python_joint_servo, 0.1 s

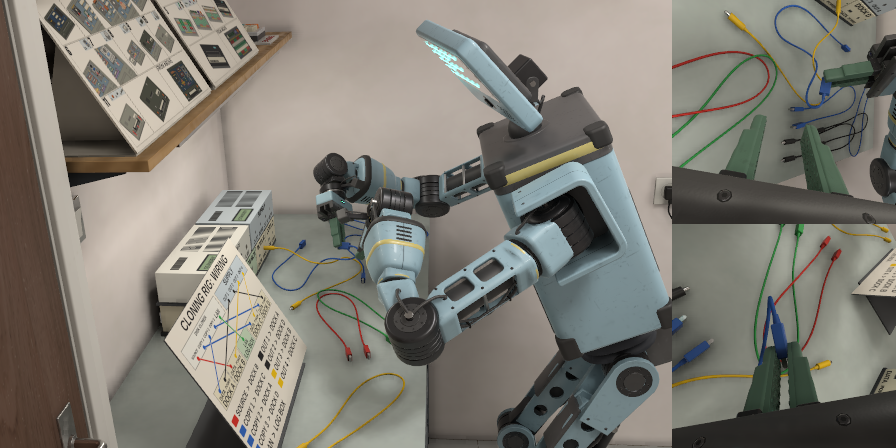R joints 72 30 -31 87 93 -98 -119, 521 -146 120, -16 70 -69, 39 69 61, 9. L joints 83 32 -57 128 59 -76 79, 446 8 178, 37 -61 -70, -20 -79 58, 34. Torso joints 439. Base. Camera 277 1650 900, 13 -92 -37, -99 -12 -5
right.servo_j([1.251, 0.530, -0.549, 1.518, 1.631, -1.703, -2.077])
right.gripper.move(0.009)
left.servo_j([1.442, 0.555, -0.987, 2.229, 1.025, -1.334, 1.372])
left.gripper.move(0.034)
torso.move(0.439)
base.move(0.000, 0.000, 0.000)

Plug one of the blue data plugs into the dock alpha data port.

right.servo_j([1.206, 0.474, -0.541, 1.571, 1.648, -1.658, -2.213])
right.gripper.move(0.000)
left.servo_j([1.410, 0.460, -1.032, 2.184, 0.911, -1.298, 1.466])
